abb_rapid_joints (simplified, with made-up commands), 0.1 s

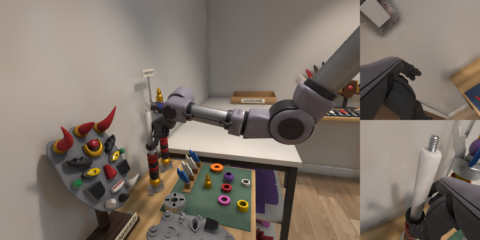R joints 26 4 74 -8 -61 58, 657 -325 194, 27 32 -91, 67 -74 -7, 19, tips 15 22 124, 22 69 125, 5 45 63, -12 43 55, -28 41 51. L joints 25 25 92 25 -80 1, 592 424 282, 0 0 -100, -100 0 0, 96, tips 15 12 123, 26 -105 124, 5 -106 125, -16 -106 122, -40 -102 103. Torso joints 650. Base. Camera 307 264 500, 35 -89 -30, -94 -34 -6
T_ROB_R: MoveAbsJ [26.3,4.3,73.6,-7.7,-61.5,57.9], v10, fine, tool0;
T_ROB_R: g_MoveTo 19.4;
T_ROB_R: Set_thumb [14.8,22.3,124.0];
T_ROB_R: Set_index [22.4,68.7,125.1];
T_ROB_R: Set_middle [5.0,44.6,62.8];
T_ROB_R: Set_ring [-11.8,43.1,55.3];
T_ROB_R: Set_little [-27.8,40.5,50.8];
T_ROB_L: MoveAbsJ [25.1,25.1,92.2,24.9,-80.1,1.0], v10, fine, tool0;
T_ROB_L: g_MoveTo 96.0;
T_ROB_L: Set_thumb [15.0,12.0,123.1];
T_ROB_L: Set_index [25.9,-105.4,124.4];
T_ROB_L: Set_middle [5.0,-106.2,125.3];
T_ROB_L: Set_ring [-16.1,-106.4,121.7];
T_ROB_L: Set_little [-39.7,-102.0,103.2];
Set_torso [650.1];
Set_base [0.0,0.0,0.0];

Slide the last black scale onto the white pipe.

T_ROB_R: MoveAbsJ [25.9,4.1,70.2,-8.4,-57.5,58.8], v150, fine, tool0;
T_ROB_R: g_MoveTo 4.3;
T_ROB_R: Set_thumb [17.3,39.3,119.9];
T_ROB_R: Set_index [21.4,51.9,120.2];
T_ROB_R: Set_middle [5.0,44.7,62.7];
T_ROB_R: Set_ring [-11.6,42.3,55.9];
T_ROB_R: Set_little [-27.6,40.6,50.8];
Set_base [0.0,-0.2,0.0];
